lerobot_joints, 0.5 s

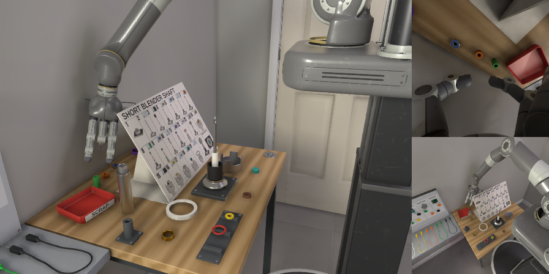R joints 11 68 24 80 -39 32 -108, 734 85 897, 18 13 -98, -54 84 2, 30, tips 0 -28 157, 30 124 157, 0 26 160, -30 122 159. Torso joints 949. Base. Camera 68 884 1326, 33 -87 -38, -94 -35 -1
{"j1.pos": 11.3, "j2.pos": 67.8, "j3.pos": 23.9, "j4.pos": 79.7, "j5.pos": -38.8, "j6.pos": 32.0, "j7.pos": -107.8, "grip.pos": 20, "thumb_x.pos": 0.0, "thumb_y.pos": -27.9, "thumb_z.pos": 157.5, "index_x.pos": 30.3, "index_y.pos": 124.5, "index_z.pos": 157.1, "middle_x.pos": 0.0, "middle_y.pos": 25.9, "middle_z.pos": 160.2, "ring_x.pos": -30.3, "ring_y.pos": 122.3, "ring_z.pos": 159.2, "t1.pos": 949.1, "forward.pos": 0.0, "left.pos": 0.0, "turn_left.pos": 0.0}

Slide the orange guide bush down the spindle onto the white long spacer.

{"j1.pos": 9.7, "j2.pos": 76.5, "j3.pos": 22.0, "j4.pos": 73.9, "j5.pos": -39.5, "j6.pos": 27.7, "j7.pos": -106.5, "grip.pos": 20, "thumb_x.pos": 0.0, "thumb_y.pos": -28.2, "thumb_z.pos": 157.5, "index_x.pos": 30.3, "index_y.pos": 124.5, "index_z.pos": 157.1, "middle_x.pos": 0.0, "middle_y.pos": 26.4, "middle_z.pos": 160.1, "ring_x.pos": -30.3, "ring_y.pos": 125.1, "ring_z.pos": 156.5, "t1.pos": 949.2, "forward.pos": 0.0, "left.pos": 0.0, "turn_left.pos": 0.0}
